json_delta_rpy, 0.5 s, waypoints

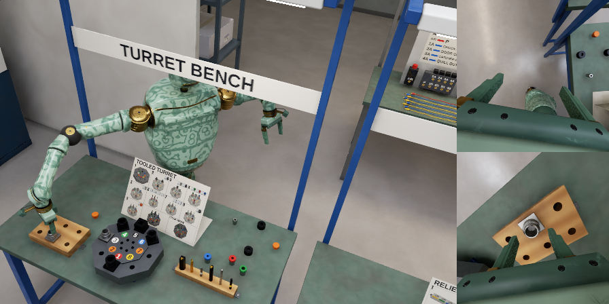R 236 -745 114, -1 -1 -100, -97 -23 1, 58. L 338 368 330, 31 11 -94, 30 -95 -1, 110. Base. Camera 1574 -718 1511, -65 43 -63, 50 86 7

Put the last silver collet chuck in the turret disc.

{"right": {"position": {"x": 3.4, "y": -2.3, "z": -45.1}, "rotation": {"roll": 0.1, "pitch": 0.0, "yaw": -0.8}, "grip": 0.50}, "left": {"position": {"x": 0.1, "y": 0.0, "z": 0.0}}}
